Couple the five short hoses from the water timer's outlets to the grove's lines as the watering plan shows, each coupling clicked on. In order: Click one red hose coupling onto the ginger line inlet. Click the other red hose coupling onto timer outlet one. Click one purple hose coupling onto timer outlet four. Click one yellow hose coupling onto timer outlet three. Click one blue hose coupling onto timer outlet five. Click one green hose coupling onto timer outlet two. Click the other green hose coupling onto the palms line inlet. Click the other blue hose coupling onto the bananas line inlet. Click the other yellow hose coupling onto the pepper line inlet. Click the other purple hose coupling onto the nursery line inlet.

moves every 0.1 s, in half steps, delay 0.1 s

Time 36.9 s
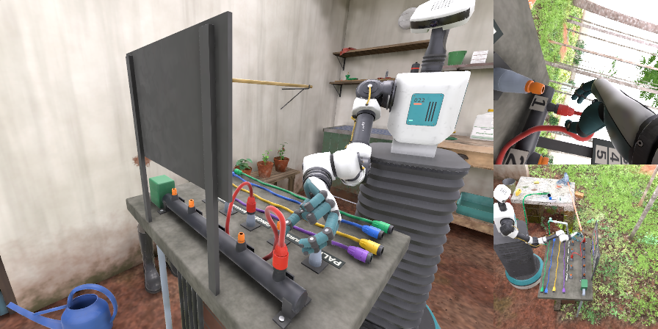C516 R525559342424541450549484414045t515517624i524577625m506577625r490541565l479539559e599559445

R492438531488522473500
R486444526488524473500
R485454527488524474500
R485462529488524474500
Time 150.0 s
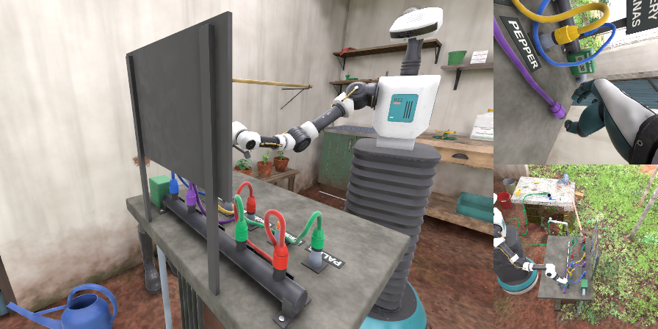C516 R453573469450582529443493418046t515517624i524578625m506578626r490540566l479539559e560544512

hold
hold
R503494501
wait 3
R503520501501500502500t500504500i500498500m500498499
R502544499501502504500t501514498i499493499m500493498r500501498l500500498
R504556499t500505500i500498500m500497500r499500500l501500500
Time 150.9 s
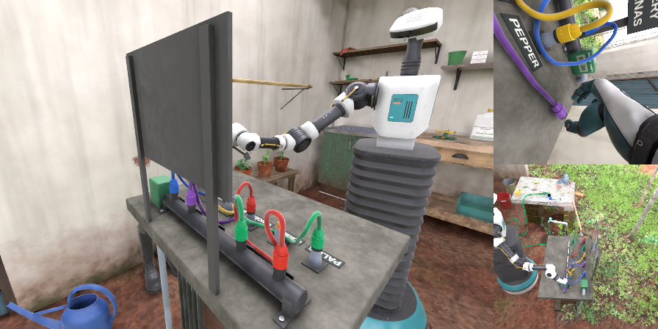C516 R453576469449581529442493418042t515519624i524576625m506576625r490540566l479539559e560544512

R504544499501502502500t500513497i499493499m500493499r500500498l500500498
R504524500t499499500i500500501m500500501r500500501l500500501
R505504502t500509498i500495499m500495499r500500499l500500499
Rt502518495i499490498m500490497r500500497l500501498
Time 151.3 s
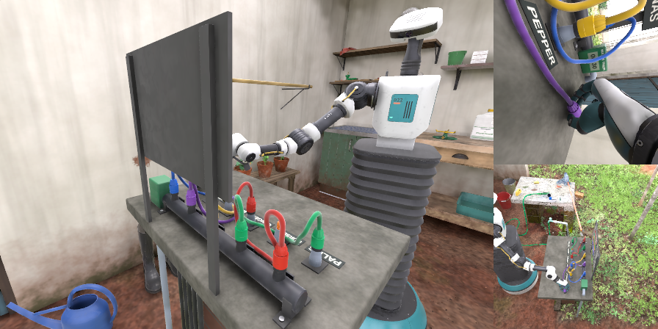C516 R453584468449581530442493419027t515528623i523570625m506571625r490540565l479539558e562546509

R505496502t503531488i499483495m500484494r500500497l501501497
Rt502520493i499488497m500489496r500500497
Rt501518494i499489498r500500497l501501498
Rm499489497l500500498
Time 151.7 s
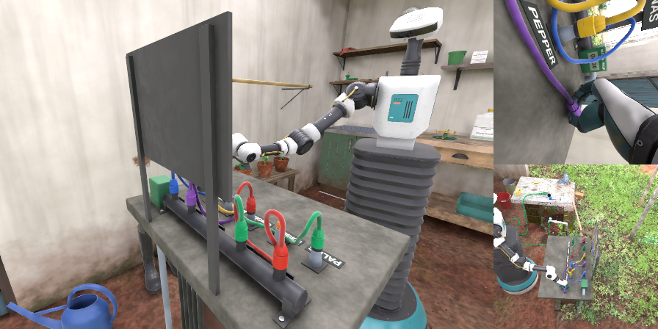C516 R453584469449581530442493419020t516533623i524568624m506569624r490540562l479540555e562547510

R504482500r500500497l500500498
R506460500l500500498
R516434492
R532420482r500501498l500501498
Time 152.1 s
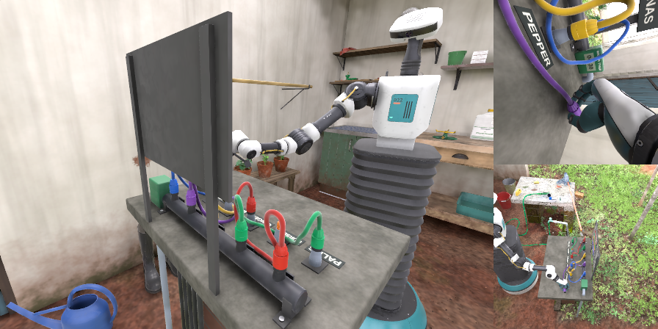C516 R454579468449581530442493419020t516532623i523568625m506568625r490540558l479540553e562546511

R534432481t502521492i499489497m500489496
R519462489t502524490i498487496m500488495
Rt503527488i498485495m500486494r499502499
R502496499t502520493i499489497m500489496
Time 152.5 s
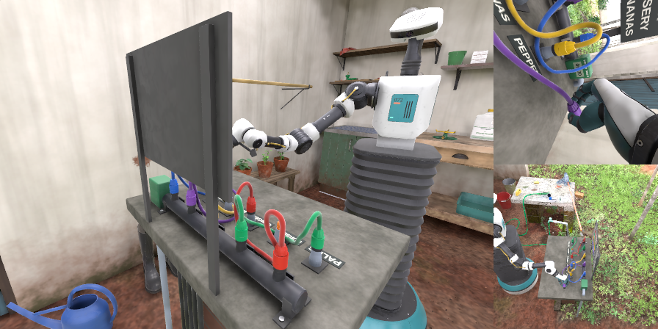C516 R458569465449580530442493419020t516533623i523567625m506568625r490541557l478541551e562547513

Rt501518493i499490497m500490496
R509490501497500499500
R540470504487506494500t501519493
R575446506477510489500
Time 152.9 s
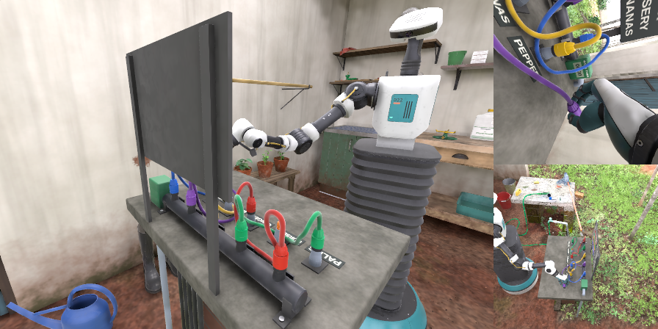C516 R459568465450581529441492419020t516532623i523567625m506568624r490542556l478541551e562547513

R595434509471514485500t502521492i499489497
R597434509470514483500t502524490i499488496m500488495
R598436504470514481500t503527488i498486495m500486494
R596440498468514482500t503529487i498485495m499485494
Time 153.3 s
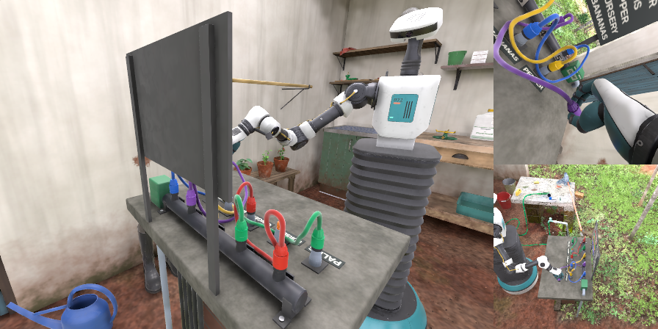C516 R478557466460590516433483428020t516532623i524567625m506568624r490542556l478541551e562546531

R589446488468514482500
R583456477467514480500
R575464466467514480500
R565474457468514482500
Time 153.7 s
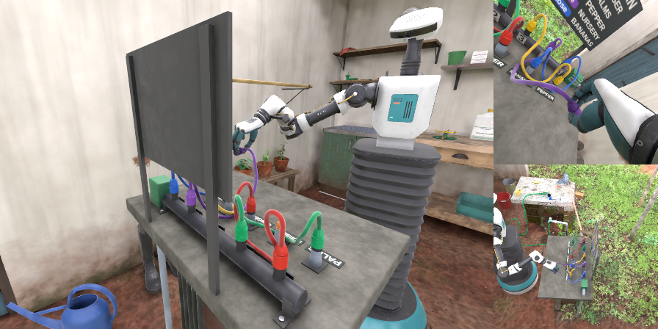C516 R496547463472596498424476440019t516533623i524567625m505568624r490542556l478541551e559536547

R558482444468514482500t502525489i498487496m500487495
R553488437468514482500t501518493i498490497m501491496r500501499
R549492432468514482500
R546496429468514482500
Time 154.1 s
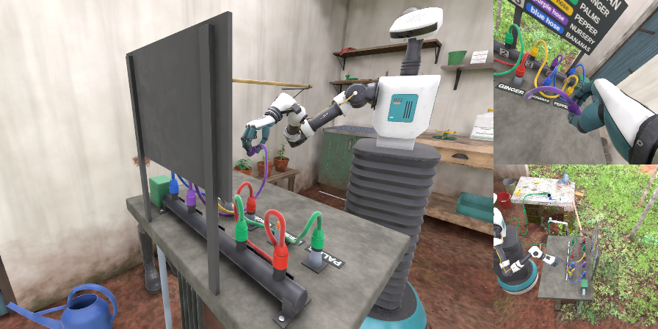C516 R508544451483596478415474454020t516532623i523567625m506568624r490543556l478541551e562545539

R546498429468514484500t501519493m499490497
R546498427468514484500
R546498427468514484500
R542500424468514484500
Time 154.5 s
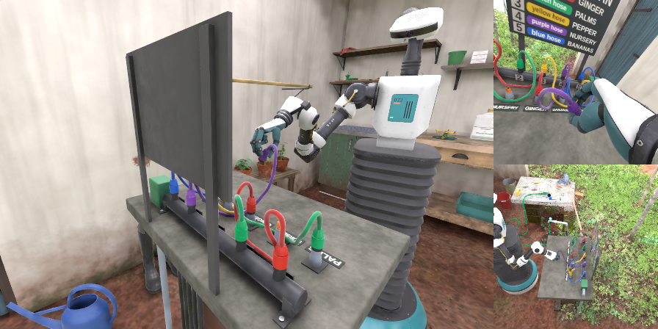C516 R517544436491590458408476468020t515532623i523567625m506568624r490543556l478541551e574559519

R538504418468514484500
R530506410468514484500
R521510401468512484500
R512512395471512485500
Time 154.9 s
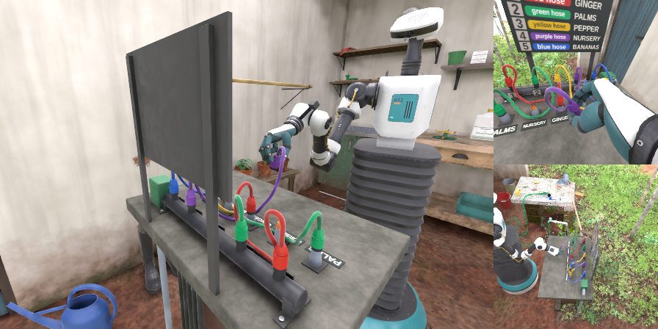C516 R524545417496579439403482482020t515532623i523567625m505568624r490543556l478541551e588565499

R502516392474512488500t502522492i499488497m500489496
R498518392477512489500t502526489i499486496m500487495
R496522397477510489500t503529487i498485495m500485494
R496526403477510489500
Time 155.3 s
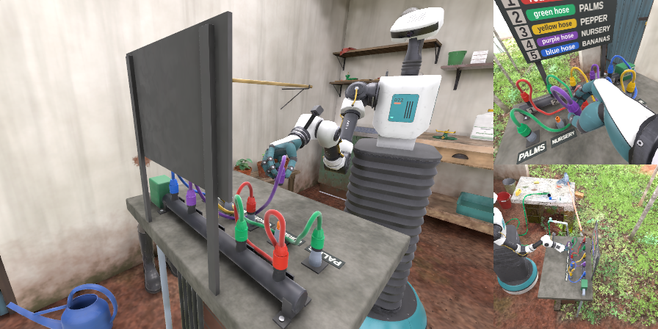C516 R524549394498568426401489493020t515533623i524567625m506568624r490543556l478541551e597562483

R496532427483508494500t503530487i498482495m500483494
R498538449490506495500
R498544467492504496500
R501546474493502498500t503528488i497485495m500485494
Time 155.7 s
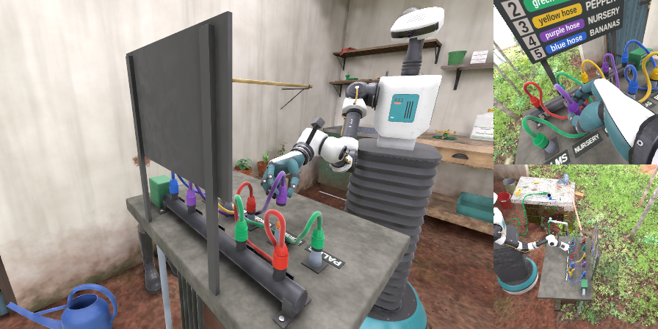C516 R523556379498560420400494498019t515533623i525566625m506568625r490543556l478541551e600558474

R501530485496502500500t502521492i497489496m500488495
R502510495
hold
hold
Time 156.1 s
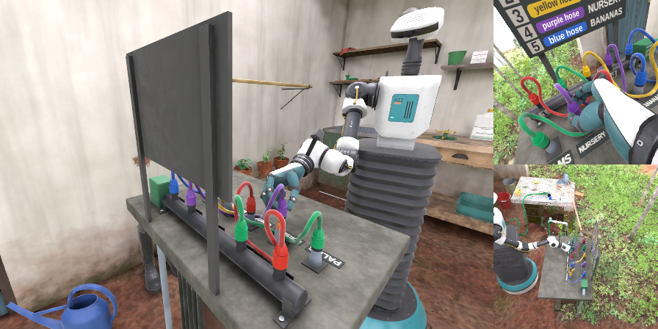C516 R523562376497558418400495500020t515533623i524566625m506568625r490543556l478541551e601558473

hold
R501504502500500496500
R499512503503500490500
R499516503
R501516502
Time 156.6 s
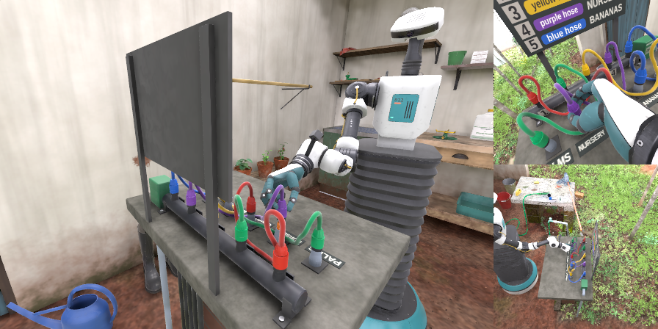C516 R523563376499558419400498500020t515532623i524566625m506568625r490543556l478541551e601558474

R503516503
R503512501
R504508500
hold
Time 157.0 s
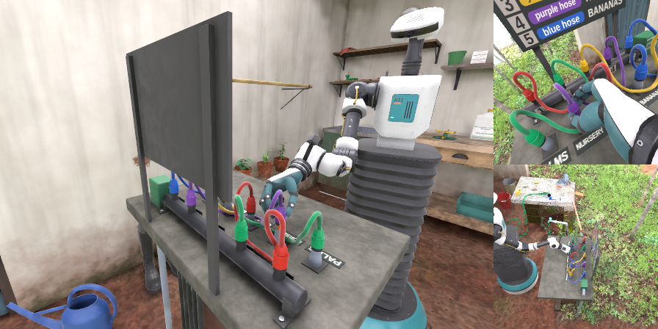C516 R523567377500559419400499500020t515532623i524567625m506568625r490543556l478541551e600558474

Rt503525490i498487496m499486494
Rt504528488i498485496m499484494
Rt504531486i497483495m499482493
R505506502501500502500
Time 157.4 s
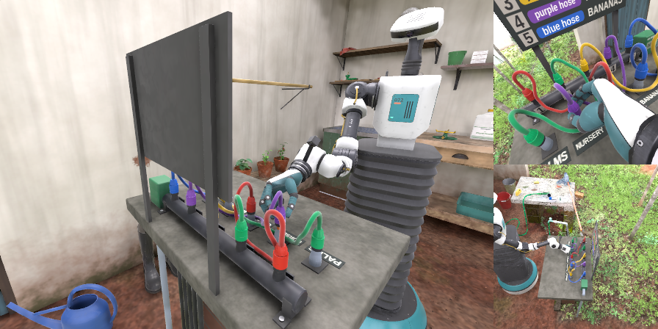C516 R523567377500558419400499500019t515533623i524567625m506568625r490543556l478541551e601558474

R507516502500500504500
R510526503501500508500i497482494m500482492
R511534502502500512500
R512538504503500514500
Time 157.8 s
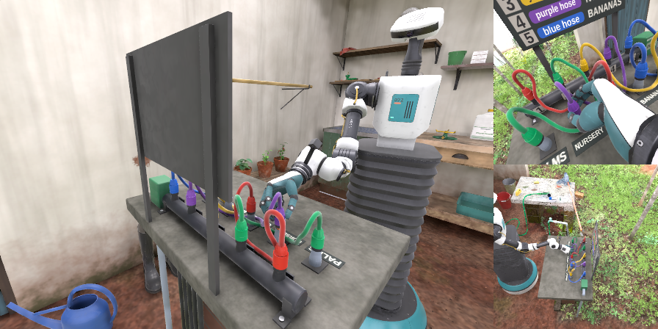C516 R523569377497558418400495500019t516534623i524568625m506568625r490543556l478541551e602559475

R512546504502500512500
R512548504503500507500
hold
R510536503
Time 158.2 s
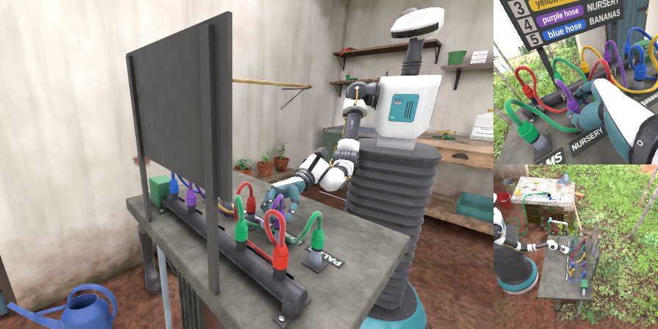C516 R524571377491556417401483500019t520536622i524571626m507569625r490543556l478541551e604561477

R510536503507500495500
hold
R507534502506500493500
R505522502506500487500
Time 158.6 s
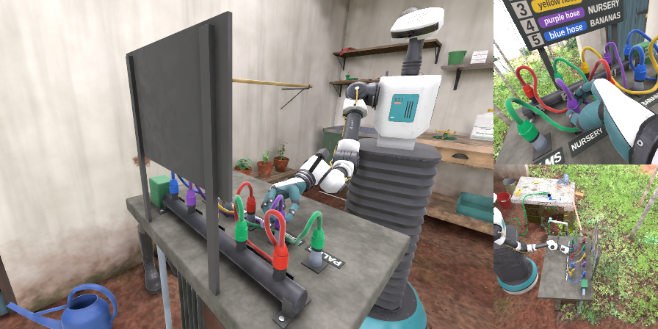C516 R524571377490556418402482500019t521537622i525572626m507570625r490543556l478541551e604561477

R503508501504500483500
R503496501504500483500
R503486501505500485500
R503486501502500489500
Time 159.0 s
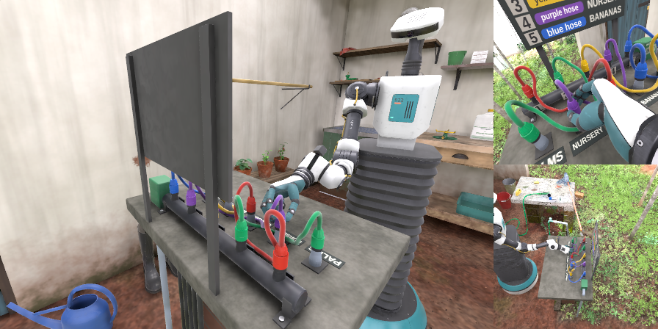C516 R524571377494557418401489499019t519536622i524570626m507570625r490543556l478541551e603561476

Rt503528486i498481494m499481493
hold
hold
R505496502t502515494i498491498m500490497
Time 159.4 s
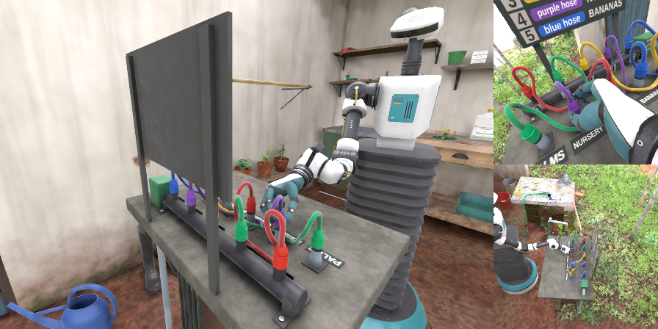C516 R523570377497559419400494500019t517535623i525569625m505570625r490543556l478541551e602560475

R503500503t499500500i499500500m501500500
Rt500498500i499502500m500502500
R504500505t499500500i499500500m500500499
R505494519t500498500i500501500m500501500
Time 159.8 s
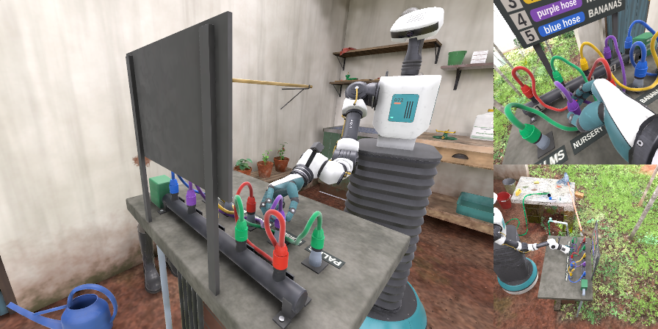C516 R524570377497558419400494499024t517533623i525572626m506572626r490543556l478541551e602560476

R504486539m500501500
R508466567t499485501i499510499m500510500r500498504l500500502
R513448585t499488501i499506500m500504500r500499504l500499503
R523436590t499485501i499508500m500506500r500497504l501497504
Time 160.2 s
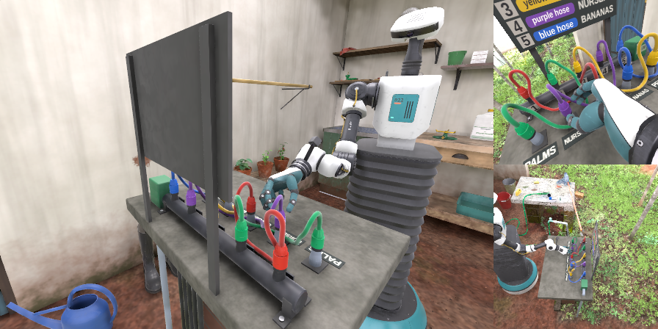C516 R524566387497558419400494500038t516525624i524578625m506578626r490542558l478541552e603564481

R531430584i500501500m500502500r500499505l501498505
R538428580t499490500i500504500m500506500r500500504l500500503
R538432573r500500504l500500503
R526454548t500496500r500500502
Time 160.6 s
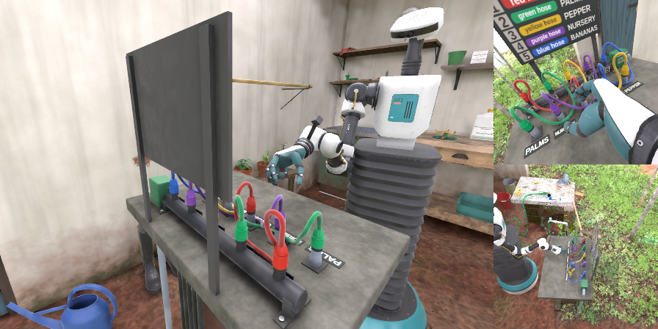C516 R530553405497558419400494500056t515512624i524583626m506582626r490541563l478539557e605569492

Rr500500502
R503494501l500500501
hold
hold
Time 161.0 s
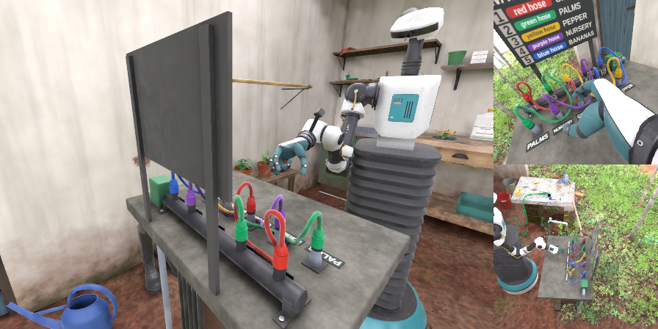C516 R532550409497558419400494499060t515509624i524584626m506584626r490541566l478539559e605570495

R503496501
hold
hold
hold
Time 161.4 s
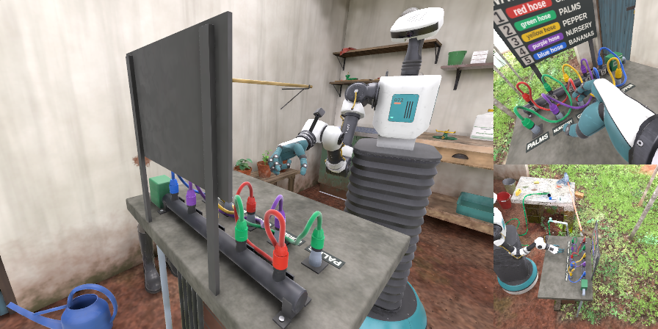C516 R532549409497558419400494499060t515509624i524584626m506584626r490541566l478539559e605570495

hold
hold
hold
hold
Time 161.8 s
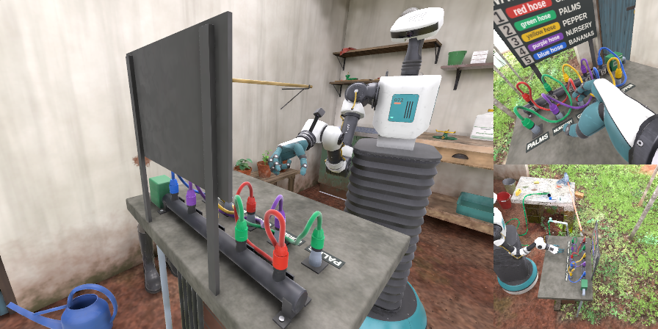C516 R532550409497558419400494499060t515509624i524584626m506584626r490541566l478539559e605570495

done
